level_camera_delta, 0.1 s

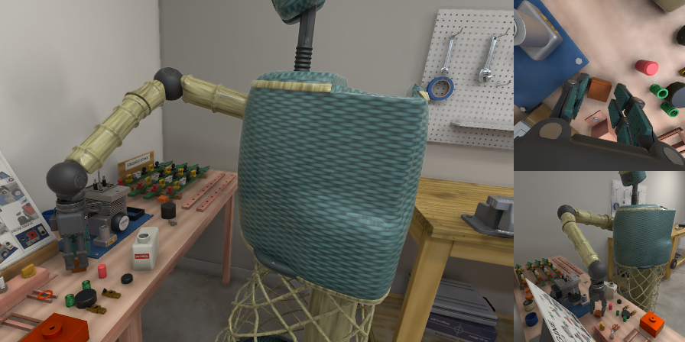R -465 488 658, -1 100 1, 40 1 -91, 46. Base. Camera 529, 2 29 96, 100 -7 0

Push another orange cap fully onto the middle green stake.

R500515500500500500500 B500500500
